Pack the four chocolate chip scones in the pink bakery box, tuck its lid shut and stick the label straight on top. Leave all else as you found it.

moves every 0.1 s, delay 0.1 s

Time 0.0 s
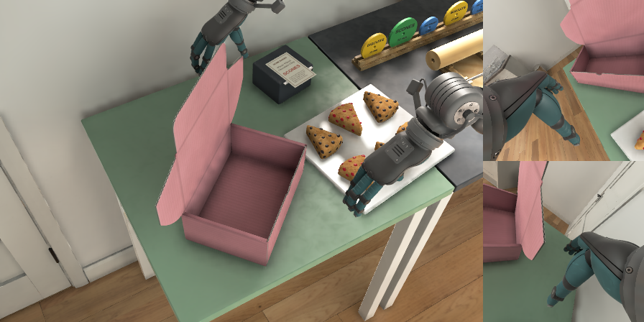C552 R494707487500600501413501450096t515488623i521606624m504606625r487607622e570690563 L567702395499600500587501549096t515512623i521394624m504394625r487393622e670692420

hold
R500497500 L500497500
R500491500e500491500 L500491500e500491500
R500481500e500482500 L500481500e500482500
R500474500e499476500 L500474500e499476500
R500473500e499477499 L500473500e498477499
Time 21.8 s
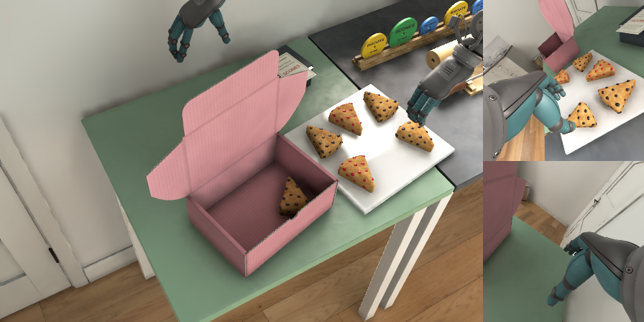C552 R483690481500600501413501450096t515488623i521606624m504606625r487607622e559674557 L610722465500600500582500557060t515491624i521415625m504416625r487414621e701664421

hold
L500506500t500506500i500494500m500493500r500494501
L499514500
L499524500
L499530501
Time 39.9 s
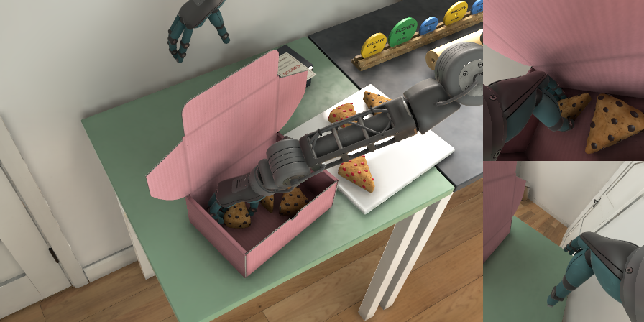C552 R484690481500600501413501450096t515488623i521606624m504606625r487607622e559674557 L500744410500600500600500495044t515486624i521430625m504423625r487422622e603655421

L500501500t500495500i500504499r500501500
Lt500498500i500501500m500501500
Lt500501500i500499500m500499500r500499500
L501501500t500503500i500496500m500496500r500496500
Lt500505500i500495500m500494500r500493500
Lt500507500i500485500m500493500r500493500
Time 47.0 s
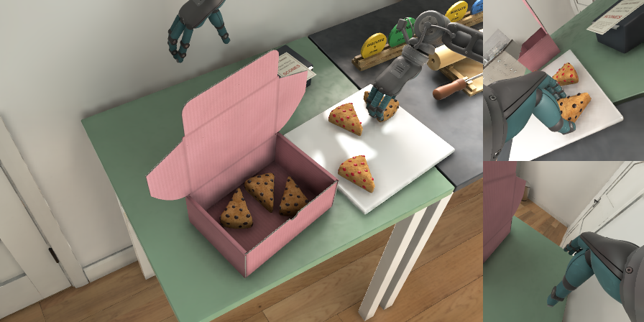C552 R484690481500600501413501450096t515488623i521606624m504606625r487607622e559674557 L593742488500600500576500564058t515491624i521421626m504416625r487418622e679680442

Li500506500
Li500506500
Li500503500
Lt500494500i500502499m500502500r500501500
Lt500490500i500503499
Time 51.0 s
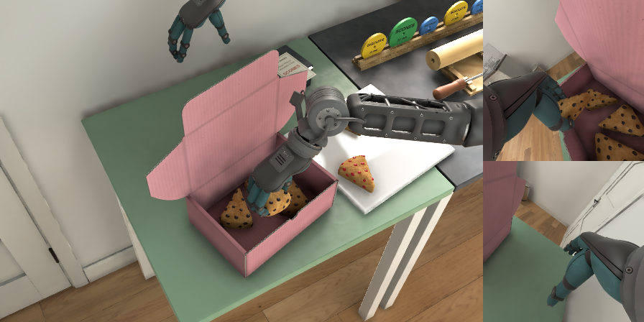C552 R484690481500600501413501450096t515488623i521606624m504606625r487607622e559674557 L518716400500600500584500554045t515486624i521429625m504422625r487424621e630667408

L499505501
L498514502
L498526502
L499535501
L500540500
L501542500
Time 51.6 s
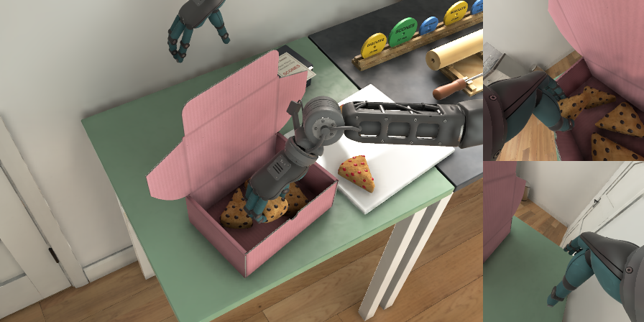C552 R484690481500600501413501450096t515488623i521606624m504606625r487607622e559674557 L517727400500600500584500555045t515486624i521429625m504422625r487424621e628668412

L500537501
L500529500
L500520500
L500517499
L500513500
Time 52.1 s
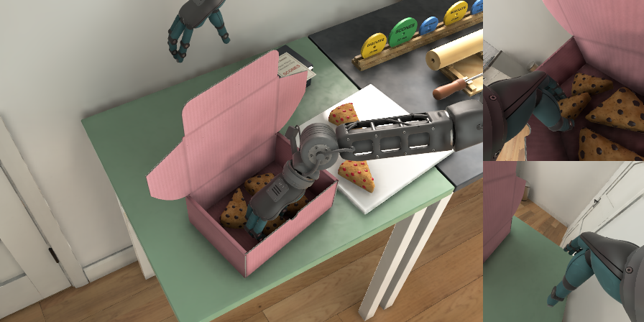C552 R484690481500600501413501450096t515488623i521606624m504606625r487607622e559674557 L517741400500600500584500555045t515486624i521429625m504422625r487424621e626669416

hold
L500501500
hold
Lt499493500i500504500
Lt499495500i500503500
Lt500498500i500501500
Lt501501500i500499500m500499500r500499500
Lt501503500i500497500m500496500r500496500
Lt500505500i500495500m500494500r500494500
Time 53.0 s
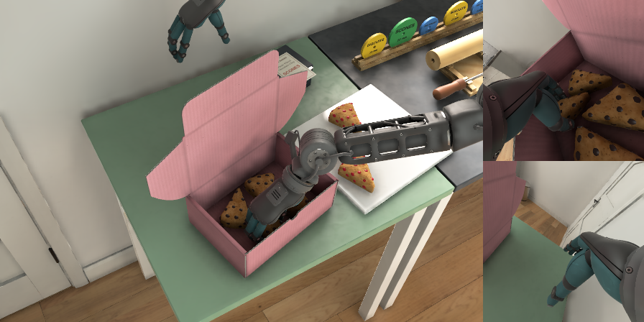C552 R483690481500600501413501450096t515488623i521606624m504606625r487607622e559674557 L517744401500600500584500555047t515487624i521428626m504422625r487423621e625669417

Lt500507500i500487500m500494500r500493500
Lt500503500i500489500
Li500493500
Lt500499500
hold
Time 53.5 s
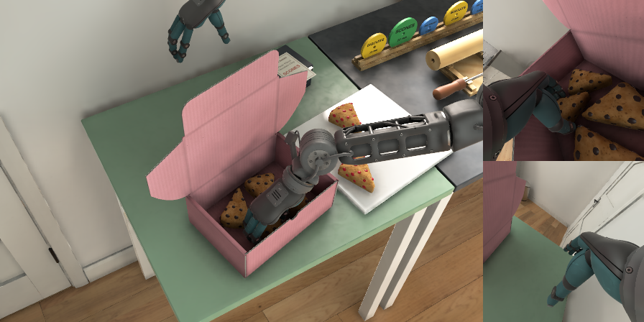C552 R484690481500600501413501450096t515488623i521606624m504606625r487607622e559674557 L517745401500600500584500555061t515492624i521416626m504415625r487416621e625669417

hold
Lr500499501
L500498500
L500487500
L500474499
L499460499e509497486
L499452500e508496484
L500447501e507495484
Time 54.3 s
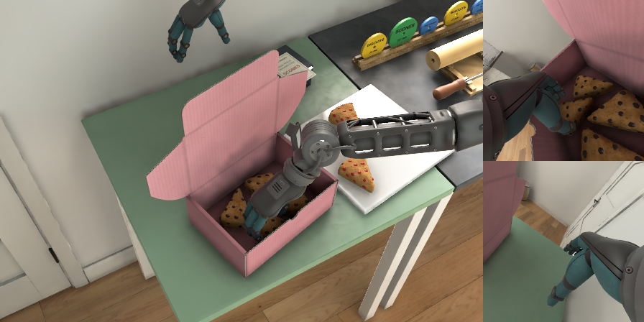C552 R484690481500600501413501450096t515488623i521606624m504606625r487607622e559674557 L517733401500600500584500555061t515491624i521416626m504415625r487415622e628668413

L501448503500502501500
L504456508499507504500
R499499498 L507465513499512506500
R497495487497503502500 L510476517499515507500
R493489473494507503500e493495485 L509481519499517508500
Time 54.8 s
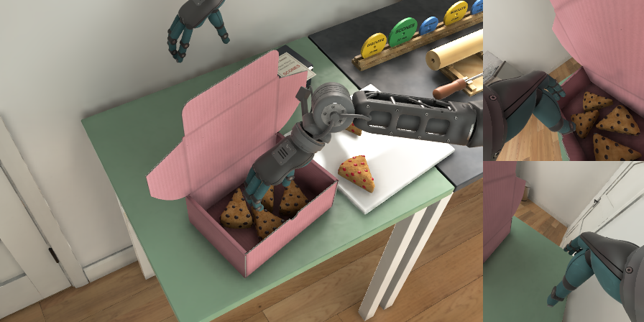C552 R483690480500600501413501450096t515488623i521606624m504606625r487607622e559674556 L519711404494600499589506545061t515491624i521416626m504415625r487415622e636668406

R490484461491510505500e486491482 L509485519499517509500
R487481458490512505500e481488483 L509485519499517509500
R489479456488512506500e481487482 L510485519500517509500
R490477456488512506500e478484485 L510485519500517509500
R493476458488512507500e480484485 L509485518499516509500
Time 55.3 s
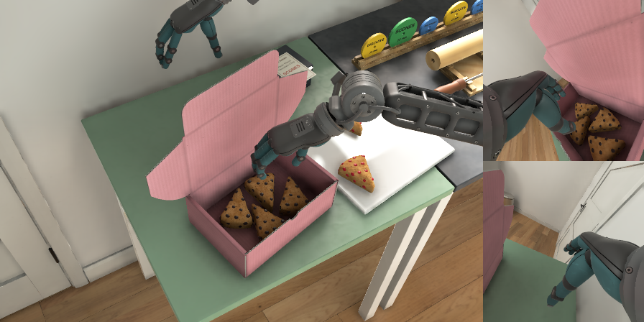C552 R478681460491598485406486468096t515488623i521606624m504606625r487607622e550668547 L523703414479598501596521517061t515491624i521416626m504415625r487415622e647666400

R494475462488512507500e481483486 L509485519499516509500
R498474465487511507500e484484487 L509485518499517509500
R501472469487510507500e484484490 L510486517499517509500
R506469477487510508500e489489493 L509485517499517509500
R511467484487509509500e497496494 L509485519499517508500
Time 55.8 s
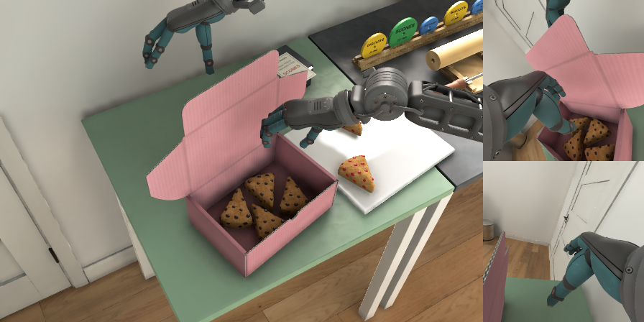C552 R476668442475591468405470491096t515488623i521606624m504606625r487607622e542660540 L527695423465593507593536489061t515491624i521416626m504415625r487415622e655660392

R516470493489507508500 L508486517499516508500
R517475500492504506500 L508488515500514507500
R510485504496502504500 L505492509500509505500
hold
R500500500
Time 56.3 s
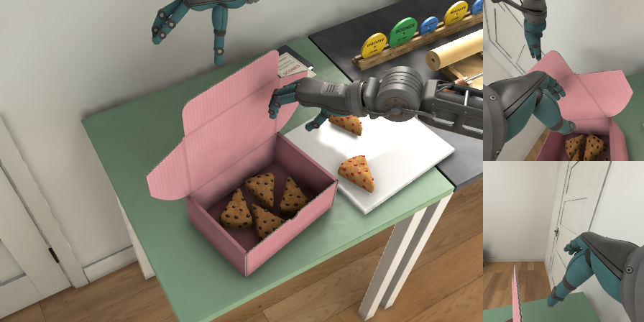C552 R482656439462582458408460505096t515488623i521606624m504606625r487607622e543662540 L530689431456589514583546469061t515491624i521416626m504415625r487415622e656654386

hold
hold
hold
hold
Re511507494
Re522514487
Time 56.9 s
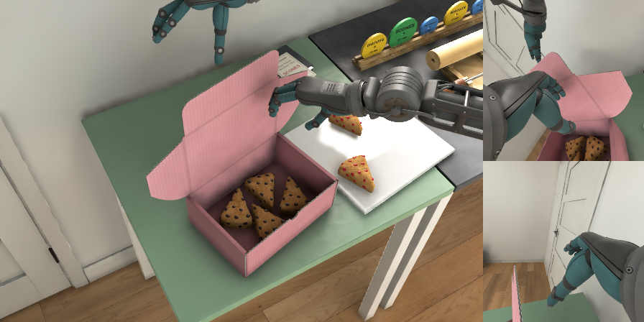C552 R481656439462582458409460504096t515488623i521606624m504606625r487607622e545662540 L530689431456589514583546469061t515491624i521416626m504415625r487415622e656654386

R501500499e530517481
R501500499e531515480
R500500499499500500500e532513478
Re530510480
R500501500500500500500
